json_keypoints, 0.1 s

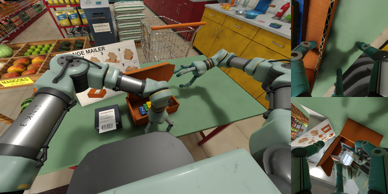R 522 -329 137, 6 91 -41, -100 6 0, 88, tips 0 -52 147, 46 26 147, -45 26 146. L 316 -137 22, -10 -1 -100, -50 -87 6, 110, tips 0 60 147, 61 -36 144, -51 -30 146. Base. Camera 101 -21 548, 62 -16 -77, -25 -97 0
{"right": {"points": [515.6, -438.5, 186.2, 576.4, -332.7, 136.9, 468.5, -325.7, 137.3], "thumb": [0.0, -51.8, 147.0], "index": [45.5, 25.9, 146.8], "middle": [-44.9, 26.2, 146.4]}, "left": {"points": [328.1, -135.4, 141.0, 283.9, -193.0, 25.4, 348.7, -80.1, 17.9], "thumb": [0.0, 59.5, 146.5], "index": [60.7, -36.2, 144.2], "middle": [-51.1, -30.0, 146.2]}, "base": [0.0, 0.0, 0.000]}

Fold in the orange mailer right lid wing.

{"right": {"points": [508.3, -414.9, 184.2, 565.0, -306.5, 135.4, 456.7, -304.1, 135.5], "thumb": [0.0, -52.0, 147.0], "index": [45.9, 26.0, 146.8], "middle": [-44.3, 26.0, 146.4]}, "left": {"points": [328.5, -134.5, 127.4, 279.1, -183.8, 14.2, 336.2, -84.8, 4.2], "thumb": [0.0, 59.3, 146.3], "index": [28.6, -14.7, 146.1], "middle": [-51.2, -29.9, 146.1]}, "base": [-0.2, -0.1, 0.000]}
